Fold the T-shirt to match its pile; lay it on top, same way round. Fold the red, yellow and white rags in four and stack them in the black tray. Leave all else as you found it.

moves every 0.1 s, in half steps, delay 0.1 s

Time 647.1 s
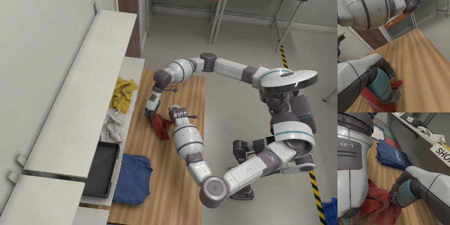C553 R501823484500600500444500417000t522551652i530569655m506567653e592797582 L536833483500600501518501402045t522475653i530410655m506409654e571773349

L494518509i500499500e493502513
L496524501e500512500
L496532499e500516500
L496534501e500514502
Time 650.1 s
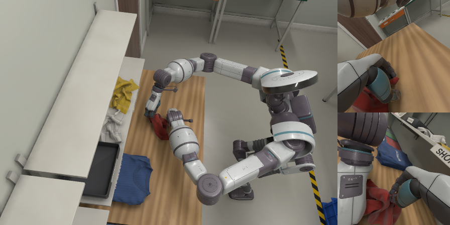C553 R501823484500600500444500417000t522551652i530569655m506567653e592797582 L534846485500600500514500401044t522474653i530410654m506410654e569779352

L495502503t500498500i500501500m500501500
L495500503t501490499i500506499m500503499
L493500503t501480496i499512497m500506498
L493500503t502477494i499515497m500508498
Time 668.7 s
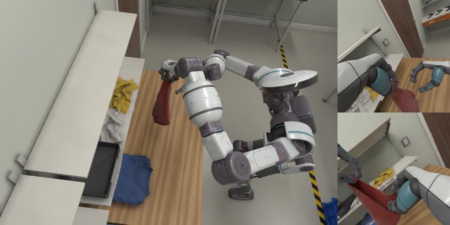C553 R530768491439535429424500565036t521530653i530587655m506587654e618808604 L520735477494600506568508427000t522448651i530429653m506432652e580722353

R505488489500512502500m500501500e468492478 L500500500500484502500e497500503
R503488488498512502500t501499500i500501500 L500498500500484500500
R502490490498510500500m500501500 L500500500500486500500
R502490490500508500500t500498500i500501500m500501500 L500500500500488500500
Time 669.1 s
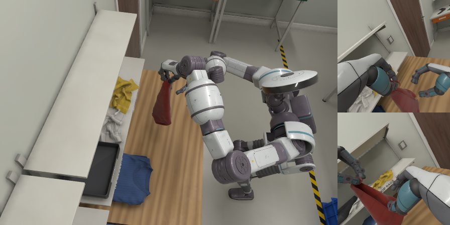C553 R530765489433534434430500571038t521529653i530588655m506587654e611807599 L520735477494600506576509435000t522448651i530429653m506432652e580721354

R504492493500506500500t500499500 L502500500500490500500e495504505
R503496495500504500500 L502500500500494500500e490512506
R500498498 Le493510503
R498500500500502500500
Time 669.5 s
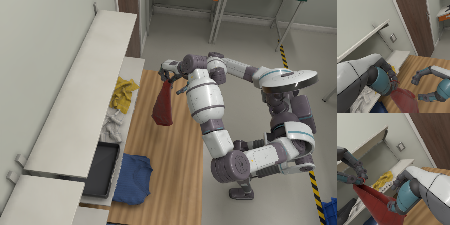C553 R531764488431534436432500574040t521528653i530588655m506588654e608806597 L520735477493600506579509439000t522448651i530429653m506432652e579722355

hold
hold
hold
hold
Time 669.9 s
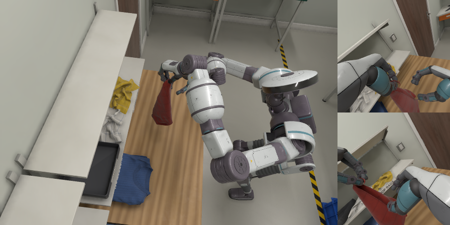C553 R531764488430534437433500574040t521528653i530588655m506588654e608806596 L520735477493600505579509439000t522448651i530429653m506432652e579722355

hold
hold
hold
hold
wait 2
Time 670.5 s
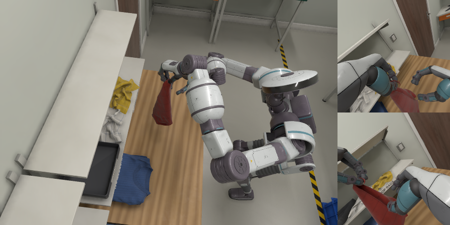C553 R531764488431534437433500574040t521528653i530588655m506588654e608806596 L520735477493600505579509439000t522448651i530429653m506432652e579722355

hold
hold
hold
hold
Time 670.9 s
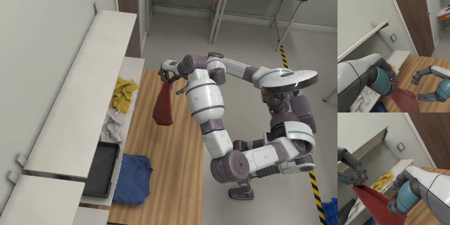C553 R531764488431534437433500574040t521528653i530588655m506588654e608806596 L520735477493600505579509439000t522448651i530429653m506432652e579722355

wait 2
R499500496498498502500
R498500491497496505500
R497502487494496507500
R496502483492496508500
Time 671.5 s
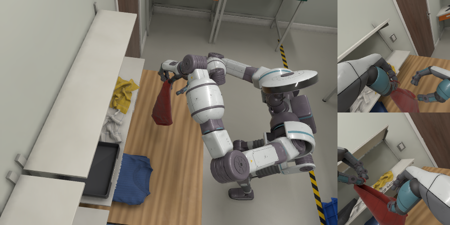C553 R531764487431532435432500573040t521528653i530588655m506588654e608808596 L520735477493600505579509439000t522448651i530429653m506432652e579722355

R494502480490494510500i500499500m500499500
R493502478489492512500i500499500m501500500
R495502478492494508500t500504500i500498500m500499500e502520492
R497502479495498505500t500501500i500499500e492512488
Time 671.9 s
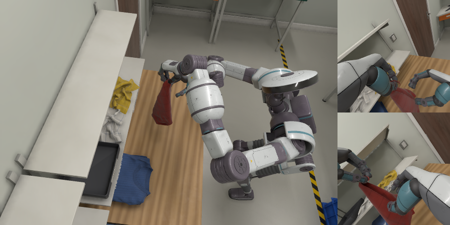C553 R529764482432522430428500570039t521528653i530587655m506588654e609814594 L520735477493600505579509439000t522448651i530429653m506432652e579722355

R498500481497500503500i500501500e489508485
R498500481i500501500e487506485
R498498481e485502486
R498500483
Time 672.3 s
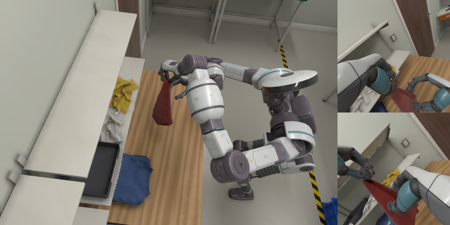C553 R529764478432519429428500569038t521529653i530587655m506587654e607815591 L520735477493600505579509439000t522448651i530429653m506432652e579722355

R499500485
R500500484
R500500484
R500500484
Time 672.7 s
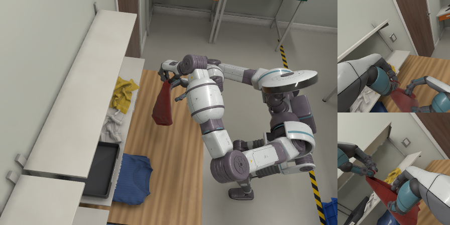C553 R529764474432519429428500569038t521529653i530587655m506587654e604815588 L520735477493600505579509439000t522448651i530429653m506432652e579722355

R500500484
R500500484
R502500484
R502500484e488498489
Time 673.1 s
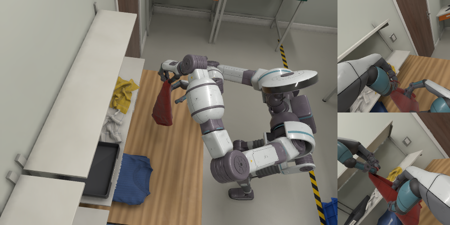C553 R529764470432519429428500569038t521529653i530587655m506587654e601816583 L520735477493600505579509439000t522448651i530429653m506432652e579722355

R502500484e488496489
R503500486
R502500490
R501500494
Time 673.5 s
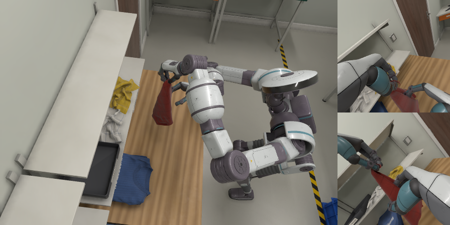C553 R529764467432519429428500569038t521529653i530587655m506587654e599816581 L520735477493600505579509439000t522448651i530429653m506432652e579722355

hold
hold
hold
hold
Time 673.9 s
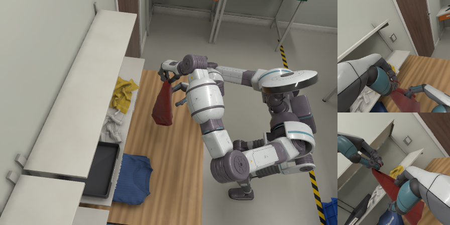C553 R529764467432519429428500569038t521529653i530587655m506587654e598816581 L520735477493600505579509439000t522448651i530429653m506432652e579722355

hold
hold
hold
hold
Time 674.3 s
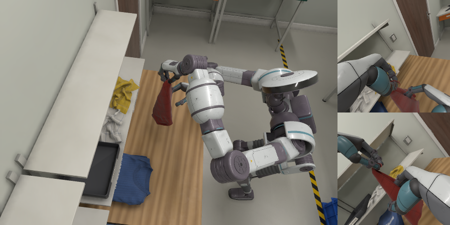C553 R529764467432519429428500569038t521529653i530587655m506587654e598816581 L520735477493600505579509439000t522448651i530429653m506432652e579722355

hold
hold
hold
hold
hold
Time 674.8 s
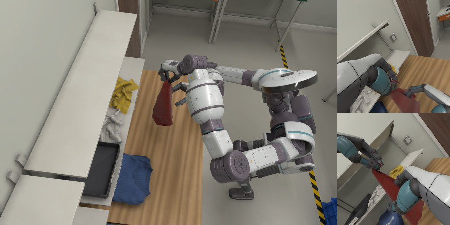C553 R529764467432519429428500569038t521529653i530587655m506587654e598816581 L520735477493600505579509439000t522448651i530429653m506432652e579722355

hold
hold
R500504500500498500500
R500508500
R500512502500496500500i500499500
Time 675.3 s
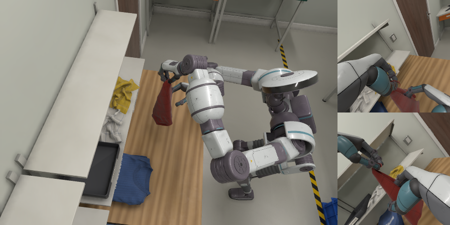C553 R529764467432519429428500569038t521529653i530587655m506587654e599816581 L520735477493600505579509439000t522448651i530429653m506432652e579722355

R499518504500494498500t500501500m500499500
R499522506500492498500t500503500i500498500
R499524506500492498500t500501500e525504526
R501526506502490498500t500501500
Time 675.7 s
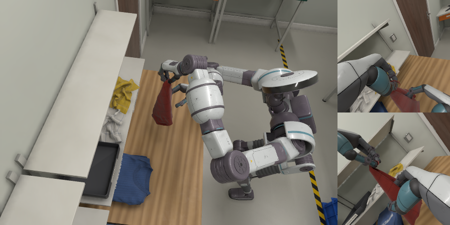C553 R529768467436520426424500565035t521531653i530586655m506586654e603818585 L520735477493600506579509439000t522448651i530429653m506432652e579722355

R501526506502490498500t500504499i500496499m500498499
R499524506502490498500t500499500i500499500m500499500
R497524505504490499500t500503500i500498500m500499500
R499526506504488499500t500499501i500501501
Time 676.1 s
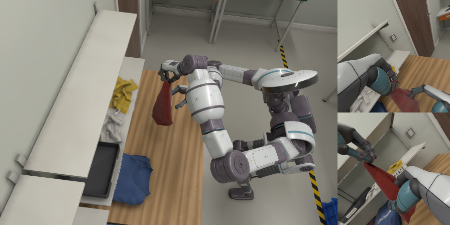C553 R529774468442523422420500560032t522532653i530584654m506585654e609819590 L520735477493600506579509439000t522448651i530429653m506432652e579722355

R498526508503488497500t500501500i500499500e530494531
R498524510503488497500t500506499i500496499m500497500e528490531
R498522510505488497500t500501500i500498500e526490530
R496524507505486497500t500502500i500499500m500501500e526488528
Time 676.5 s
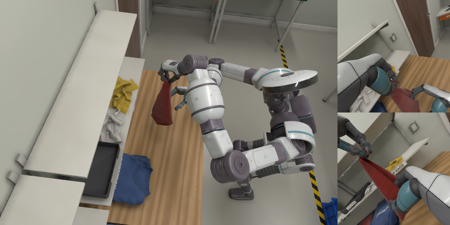C553 R529779469448525418416500553029t522534653i530583654m506584654e614818595 L520735477493600506579509439000t522448651i530429653m506432652e579722355

R494524509505484497500t500504499i500497499m500500499
R496524509507484497500t500499500i499500500m500500501
R495524511507484497500t500502500i500498500m500498500
R496522509507486497500t500498501i500502501m500500501
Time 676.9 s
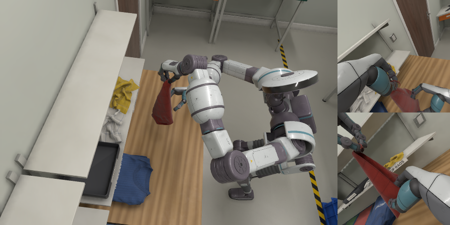C553 R529785471459530414410500543025t522536652i529580654m506583654e620815603 L520735477493600506579509439000t522448651i530429653m506432652e579722355

R496518509505488497500i500500501m500497500
R496512507503490497500t500501500i500499500m500499500
R497508505502492498500t500500501i500499500
Rt500500501m500499500
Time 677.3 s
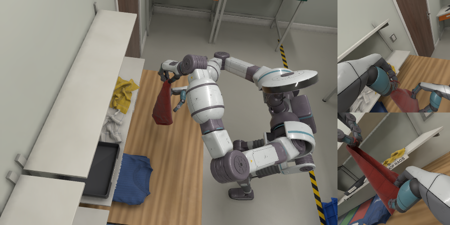C553 R528789473467534412406500535024t522536653i530580655m506581654e623812606 L520735477493600505579509439000t522448651i530429653m506432652e579722355

Rt500499500
hold
hold
hold
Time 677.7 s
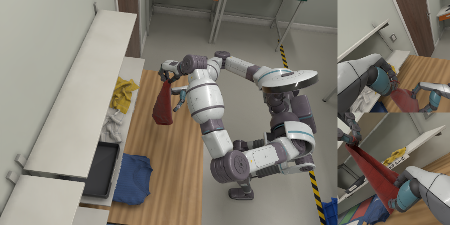C553 R528789473468534411406500534024t521536653i530580655m506580655e623812606 L520735477493600505579509439000t522448651i530429653m506432652e579722355

hold
R500500502t500502500i500498500m500498500
R498502502t500503499i500497499m500499499
R497502503t501511498i500493498m500496499
R497502503t500502500i500497500m500497500
Rt500501501i500498501m500496501
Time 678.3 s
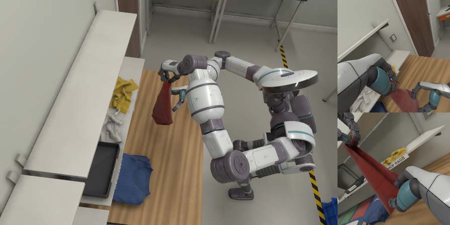C553 R527789474468534412406500534013t522542652i530575654m506577654e623811606 L520735477493600505579509439000t522448651i530429653m506432652e579722355

R498500502t499498501i500502501m500500501
R498500502t500509498i500495498m500497499
R497502503t500501500i500497500m500497500
R497502503t500503501i500497501m500495500
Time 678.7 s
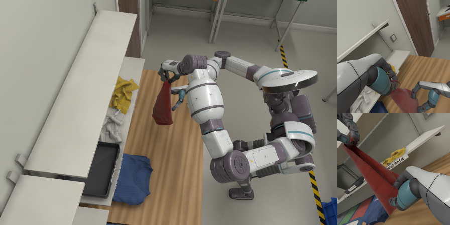C553 R527790474468534412406500534008t522545652i530572653m506574654e624811606 L520735477493600505579509439000t522448651i530429653m506432652e579722355

R498500502t500500501i500499501m500496500
R498500502t500503500i500495500m500495500
R498500502t500505500i500494500m500495500
Rm500495500
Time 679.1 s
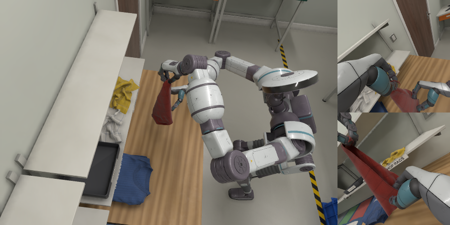C553 R526790475468534411406500534002t522546653i530569655m506568655e624811607 L520735477493600505579509439000t522448651i530429653m506432652e579722355

Rt500504500i500494500m500495500
Rt500505500i500494499m500495500
Rt500506500i500493499m500495500
hold
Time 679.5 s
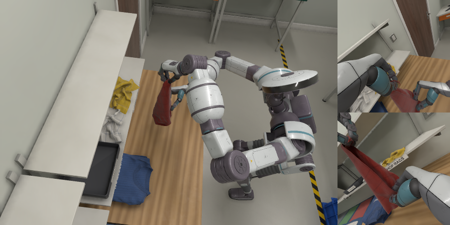C553 R526790475468534411406500534000t521548654i530566656m506563655e624811607 L520735477493600505579509439000t522448651i530429653m506432652e579722355

Rt501513496i500489496m500496498
Rt502523492i499483494m501493496
Rt503530488i498480492m501490495
hold
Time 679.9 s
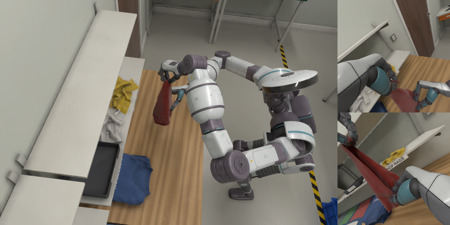C553 R526790475468534411406500534000t521549655i533562655m506561655e624811607 L520735477493600505579509439000t522448651i530429653m506432652e579722355

hold
Ri492486493
Ri492487494
Ri494485493
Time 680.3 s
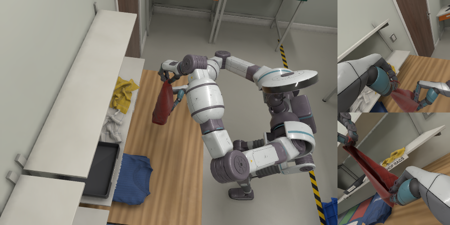C553 R526790475468534411406500534000t519550654i531562655m506561655e624811607 L520735477493600505579509439000t522448651i530429653m506432652e579722355

R500500502502500500500i498482492
R501496506504498501500 L500500498500502500500
R503490513508498502500i494484493 L499502494498506500500
R506486520510498500500i500482492e508464520 L498506491498508498500
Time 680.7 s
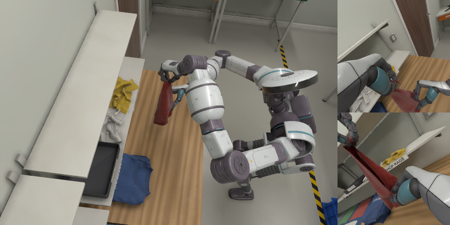C553 R526789476469536412406498533000t518549654i527562655m506561655e624809608 L520735476494600505577508437000t522448651i530429653m506432652e579723354

R509482523512498501500m501491495e511456525 L498508491498510498500
R510478527516496502500 L498510489497514497500
R512476529518496502500 L499512487497516495500
R512476529518498502500 L499514487497516495500
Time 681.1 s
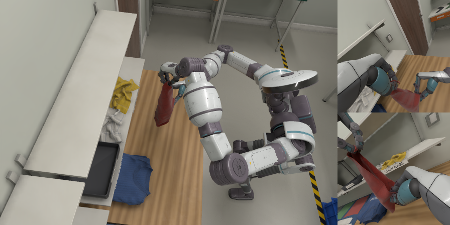C553 R529785482470545416405494531000t520549654i531562655m506562655e627800613 L520738474496600504571505430000t522448651i530429653m506432652e578726353

R512476527520500502500 L499514487497518497500
R512476527520500502500 L499514485497518497500
R512476527520498502500 L499514485497518497500
R512476527520498500500 L499514487498520498500
